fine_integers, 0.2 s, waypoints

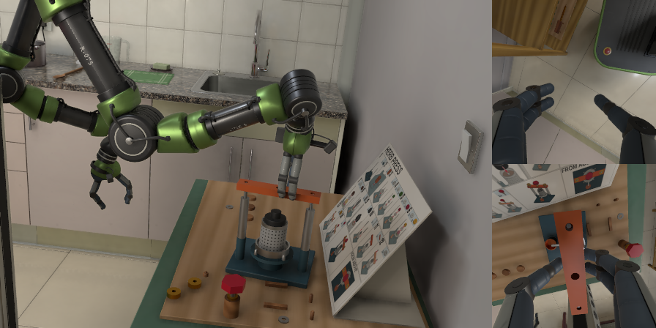R 575 -368 1038, -4 -2 -100, -49 -87 4, 26, tips 0 -22 145, 12 20 146, -12 21 146. L 232 228 742, 24 1 -97, -97 -5 -25, 59, tips 0 39 145, 12 -37 146, -12 -37 146. Base. Camera 155 -1387 1500, 28 89 -35, 96 -26 9
57521,-36766,103814,30118,-7823,-579,2587,0,-2239,14478,1152,2043,14631,-1151,2074,14611,23200,22811,74152,-21343,20365,-2506,5948,0,3916,14515,1151,-3743,14646,-1152,-3743,14646,0,0,0

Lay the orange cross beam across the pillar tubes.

57547,-36754,103219,30122,-7828,-587,1099,0,-358,13828,1151,320,14037,-1152,349,13950,23188,22808,74159,-21349,20368,-2520,5959,0,3941,14517,1152,-3779,14650,-1151,-3779,14650,-3,-7,-2
